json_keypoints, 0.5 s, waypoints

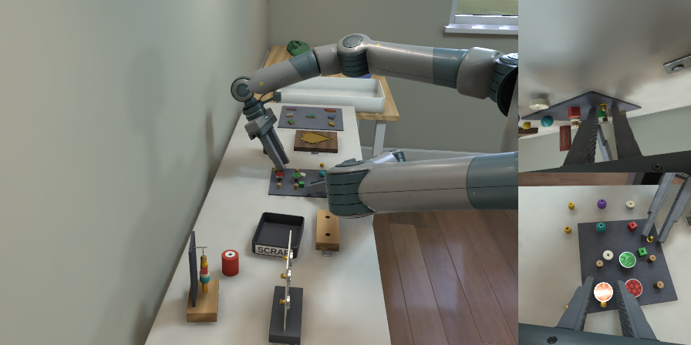R 632 -412 39, -48 12 -87, 24 97 0, 36. L 535 -300 24, 75 -41 -51, 48 88 1, 22. Base. Camera 557 960 722, 9 -88 -46, -99 -11 1
{"right": {"points": [690.2, -426.7, 143.2, 625.3, -439.2, 39.2, 638.8, -384.5, 39.5]}, "left": {"points": [444.4, -250.7, 86.0, 544.7, -281.9, 24.4, 524.5, -318.4, 24.1]}, "base": [0.0, 0.0, 0.000]}

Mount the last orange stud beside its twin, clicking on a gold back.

{"right": {"points": [690.4, -427.3, 144.1, 629.8, -422.3, 40.2, 634.7, -402.6, 40.3]}, "left": {"points": [444.7, -250.7, 87.3, 539.6, -291.8, 25.7, 529.9, -309.3, 25.7]}, "base": [0.0, 0.1, 0.000]}
